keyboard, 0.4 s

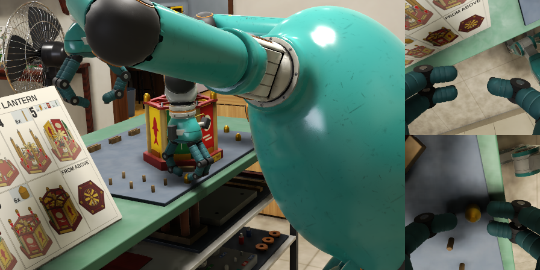R -52 424 1218, 2 100 -1, 76 -2 -65, 29, tips 0 -24 130, 12 22 130, -12 22 130. L -199 195 974, -1 100 0, 85 1 53, 29, tips 0 24 130, 12 -23 131, -12 -23 131. Base. Camera 445, -1 26 97, 100 4 0

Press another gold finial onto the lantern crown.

R> f7 x12 thumb 0 6 1 index 0 -5 0 middle 0 -5 0
